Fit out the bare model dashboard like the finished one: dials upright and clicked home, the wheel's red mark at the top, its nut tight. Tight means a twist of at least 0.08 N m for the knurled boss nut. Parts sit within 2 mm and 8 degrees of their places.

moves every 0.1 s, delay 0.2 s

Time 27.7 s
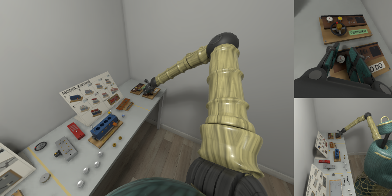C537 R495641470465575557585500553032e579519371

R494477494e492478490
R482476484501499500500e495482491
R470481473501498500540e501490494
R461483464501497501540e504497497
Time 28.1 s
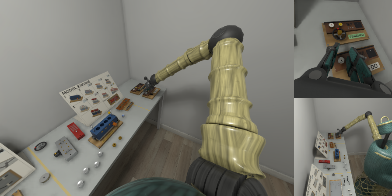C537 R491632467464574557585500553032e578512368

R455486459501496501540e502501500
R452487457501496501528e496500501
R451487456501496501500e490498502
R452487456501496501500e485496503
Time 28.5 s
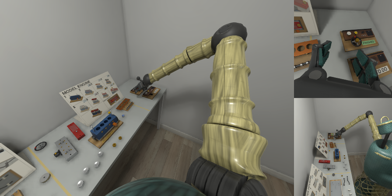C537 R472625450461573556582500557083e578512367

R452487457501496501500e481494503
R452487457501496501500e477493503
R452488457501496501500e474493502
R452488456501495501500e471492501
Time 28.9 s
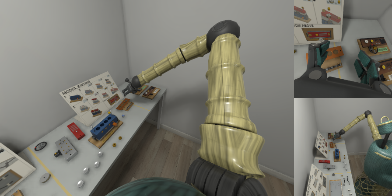C537 R451620431457571555579500562083e569509369

R452488456501495501500e468490500
R452486457501496501500e465489500
R452487456501496501500e463489498
R453487457501496502500e462490496
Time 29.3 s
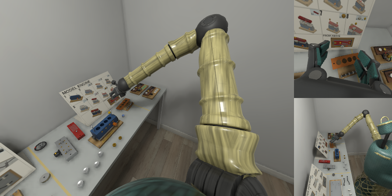C537 R429614412453570554575499566083e554505369

R452487456501496502500e460490495
R452487457501496501500e458490493
R452488456501496501500e457490491
R453490457501496501500e457492490
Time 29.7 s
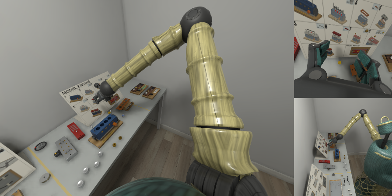C537 R408608393449568552571500570083e536500367

R452492458501495501500e456494490
R452497460501495502500e455499491
R453503460500496502500e454504492
R453509461501495502500e452509493
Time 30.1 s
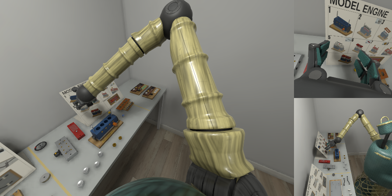C537 R386605375444566550566499575083e516497362

R453514463501495502500e451514494
R453521464501495502500e450520495
R453526466501495502500e450525495
R452528466501494502500e450529493
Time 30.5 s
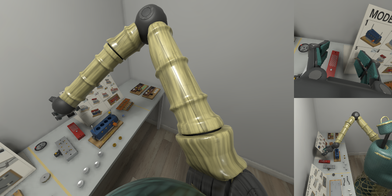C537 R366611358440565547561500579083e493503359

R453529467501494502500e452531492
R453530466501495502500e452532490
R454530467501495502500e453534488
R459528471501495502500e460532488
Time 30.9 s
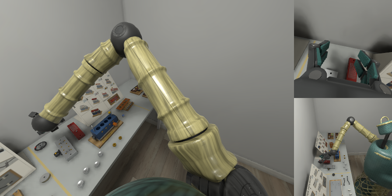C537 R344624343435563543555500584083e471516354

R465526475501495502500e467529489
R475523482501497502500e475526492
R484520489501498501500
R493516496
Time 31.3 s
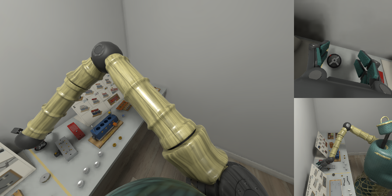C537 R329636332431561540550500587083e456528349

R499513500
R500510501500500501500
R500507500
hold
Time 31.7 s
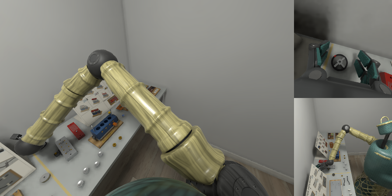C537 R326642331431560539549500587083e452533349

hold
hold
hold
hold
R500507501500500500489
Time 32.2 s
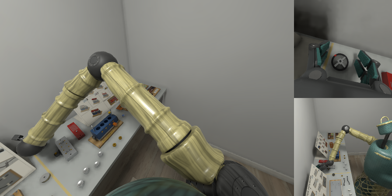C537 R327643331430560539549500587083e452534349

R500513502e499512505
R500513501
R500508500
R501503499
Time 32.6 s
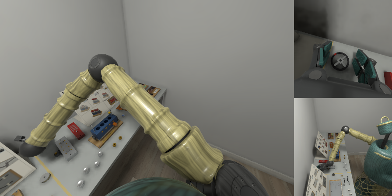C537 R327647331430560539549500587072e452537350

hold
R500500500
R500500500500500500473
hold
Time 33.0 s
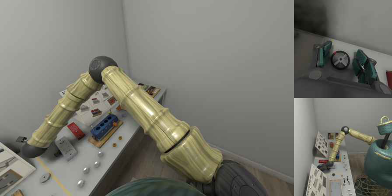C537 R327648331430560539549500587072e451538350

hold
hold
hold
hold
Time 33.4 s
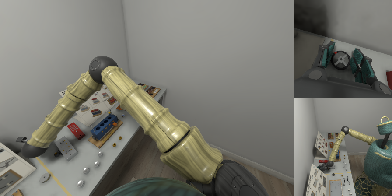C537 R327648331430560539549500587057e451538350

R500495500
R500489500
R502481501
R507475503e511481501
R518474511500503500500e520477507
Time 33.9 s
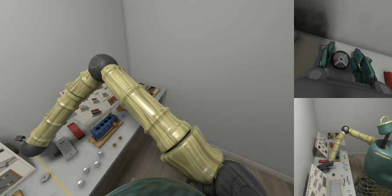C537 R327643331430560539549500587057e453534349

R531475519500505500500e527476512
R541475525500506500500e535474516
R547477529500507500500e539473516
R549478530500507499500e541474515
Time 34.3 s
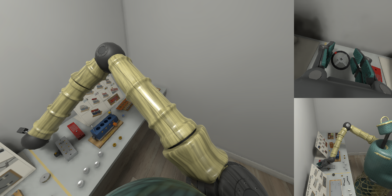C537 R339632338433560543554500584057e464524354

R549478529500508499500e542475513
R549478530500508499500e544476512
R550477530500508500500e545477510
R549477530500507500500e546477508
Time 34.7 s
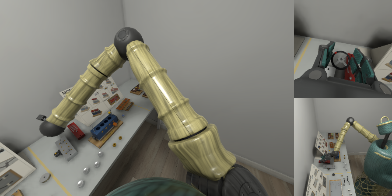C537 R361622351438560550563500578057e483513360

R549478530500507499500e547479506
R549478529500508499500e547481505
R549478529500508500500e548482503
R549478530501508500500e550482501
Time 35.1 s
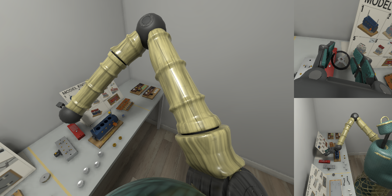C537 R383612364444560556571500571057e505504364

R549479530500508499500e551485499
R548481530500508499500e551488499
R548484532500508499500e550491499
R548489533500508500500e548495500
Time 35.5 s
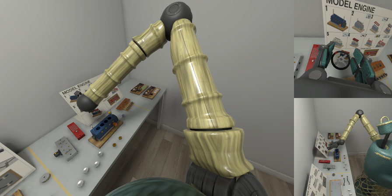C537 R404603376450560562578500562057e527497364

R546494535500507500500e546500501
R546499537501507499500e544505502
R545504538501507499500e541509503
R544509539500507500500e540513504
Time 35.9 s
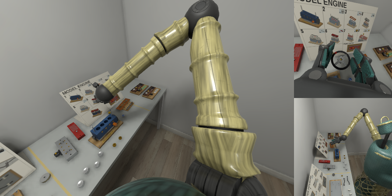C537 R425600391457560567584500554057e548498365

R543512540500507500500e538516505
R543513540500507500500e536517505
R543514540500507500500e535516503
R542513539500507500500e533517502
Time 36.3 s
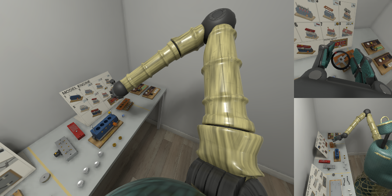C537 R445605409464560571589500545057e566504366

R542513539501507499500e532519502
R542513540501507499500
R543514540500507500500
R543513540500507500500e529518499
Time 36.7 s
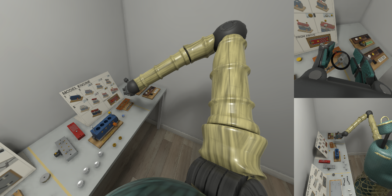C537 R464612426471560574593500536057e580512367

R543513539500507500500e527519499
R543514540500507500500e525517498
R542513539501506500500e521516498
R542512539501506500500e519516498
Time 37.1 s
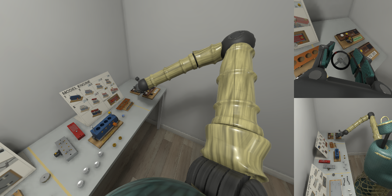C537 R483618444479561577596500526057e592520366

R541513538500507500500e516515499
R539514536500506500500e512514500
R533513530500505500500e509513501
R523513521500504499500e505512503
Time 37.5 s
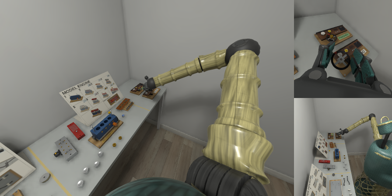C537 R502624461486560578598500518057e600527365

R515514513501503499500e501510504
R507514507e500508504
R501513502
R499509499
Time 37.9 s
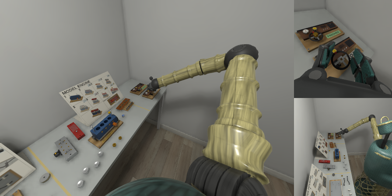C537 R510631468490560579599500513057e601531367

R499506499
hold
hold
hold
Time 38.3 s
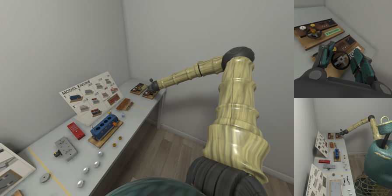C537 R510634468490560579599499513057e600533368

hold
hold
R499499499
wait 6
R500501498
R501504497500500501500
R501506498
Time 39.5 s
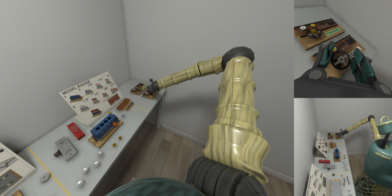C537 R509634468490560579599499513057e600533368

R500507499
R499508499
R499508499
R500507499
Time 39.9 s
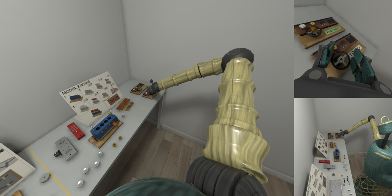C537 R510637467489560579599500513057e600535369

R500506500
R499505500
R499502499
R499501499
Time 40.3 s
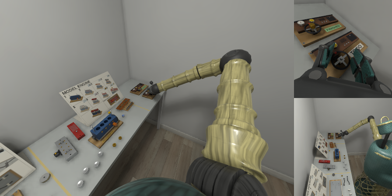C537 R510640467489560579599500513057e600536370

hold
hold
R500501500499500500515
hold
hold
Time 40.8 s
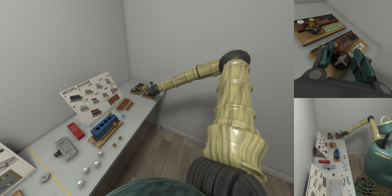C537 R510640467489560579599500513057e599536370

hold
R499499499
hold
hold
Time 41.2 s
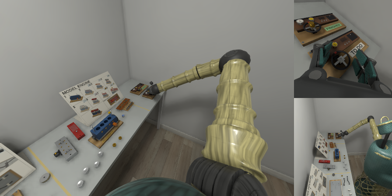C537 R510641468489560579599500513072e599536370

hold
R500495499
R500489499e503497497
R498481497e506493494
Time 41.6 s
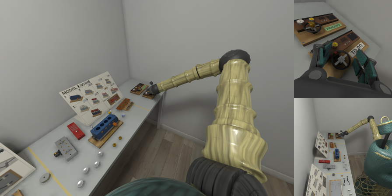C537 R510640467489560579599500513072e599536369

R496477492499501500500
R490482476497501500500
R483489461496501501482
R478495449494502501500e498489496
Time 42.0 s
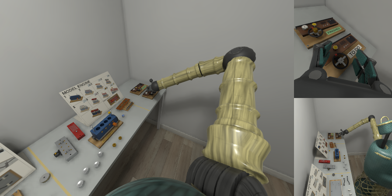C537 R508632462490562578599501512072e601531367

R475500441493502501500e494489498
R474502438492503501500e490488500
R473501437492503502500e486487502
R473501438492502502500e482486503
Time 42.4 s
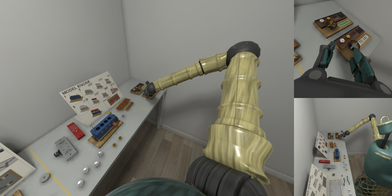C537 R497631438491569572600504509054e599526366

R473502438492502501500e478486504
R473503437492503501500e474487506
R473502437492503501500e471488507
R473501437492503501500e467486507
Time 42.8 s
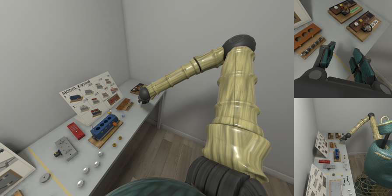C537 R485631411492576564600508504054e590520367

R473501438492503501500e463487507
R473502437492503501500e461486507
R473502438492502501500e457487506
R473502437492503501500e453488505
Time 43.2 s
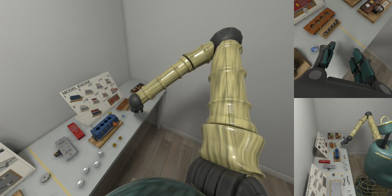C537 R474632384493583556600509498054e574514370

R473502437491503501500e450490504
R473502438492503501500e449491503
R473502437492503501500e445493501
R471502438491503501500e443495499
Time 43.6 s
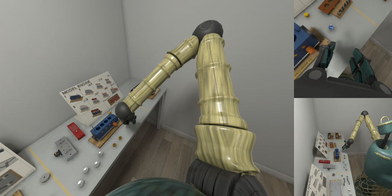C537 R462632357494588546599510493054e552509372

R469502439491503501500e441497497
R467503442492503500500e440500496
R464503444491503500500e440503494
R460503447491504501500e442506493
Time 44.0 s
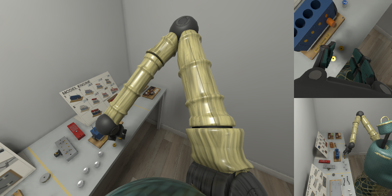C537 R449633331496593536599510487054e525507371

R457504448491504501500e443509492
R453505450490504500500e444513490
R451504452490504500500e446516489
R450504453491504501500e449519489
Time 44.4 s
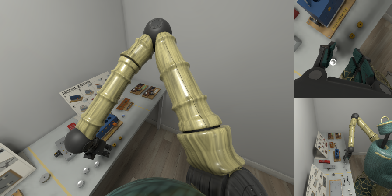C537 R430634309498597524598508480054e500510366

R450504454491504501500e451521488
R449505453490504500500e452522486
R449505453490504500500e454523485
R454506458492504500500e459523485
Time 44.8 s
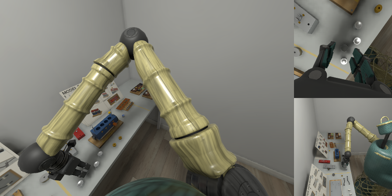C537 R409636289499599512596504473054e477518360

R461506464493504501500e465522486
R471509473494503501500e474519490
R480511482496501501500e482516494
R490513491
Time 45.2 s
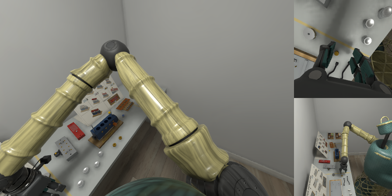C537 R392639274500600502595500467054e462527354

R497513497
R500510500499501500500
R500506500
R499503500
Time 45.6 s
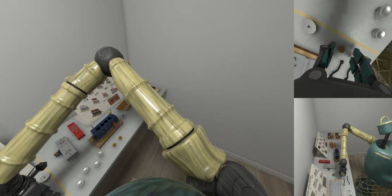C537 R389644271500600500594500467054e458531353

hold
hold
hold
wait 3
R501501500
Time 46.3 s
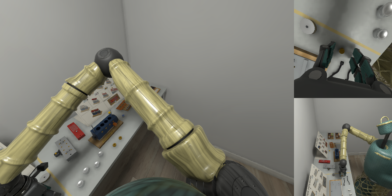C537 R389645271500600500594500467054e458531353

hold
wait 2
R498505499500500500477
R497510499
R497511499e495508499
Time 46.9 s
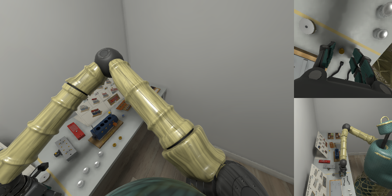C537 R389646271500600500594500467054e457532352

R499509500e497507501
R500506500e498504500
R500504500e499502500
Re500501500
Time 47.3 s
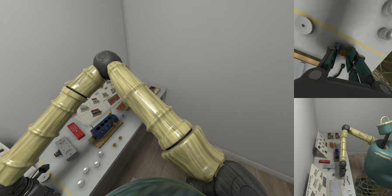C537 R389650271500600500594500467031e455534352

hold
hold
R500501500500500500469
hold
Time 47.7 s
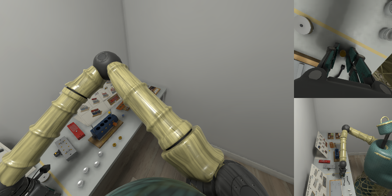C537 R388650271500600500594500467031e456534352

hold
hold
hold
hold
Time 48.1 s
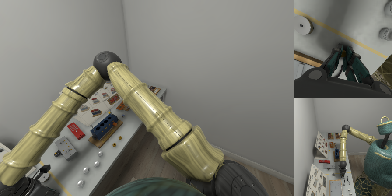C537 R388650271500600499594500467013e456534352

R500496500
R501490500
R502482501e507491502
R505476505500499500500e513488506
R514477516500498500500e523487513
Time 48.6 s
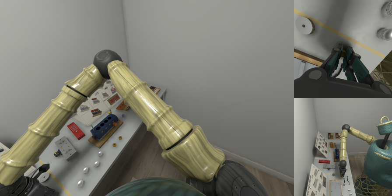C537 R389646271500600500594500467013e457532353

R524482526500497500500e533488521
R532486535500496500500e543491527
R537488541500495499500e550492530
R539489543500495499500e554493529
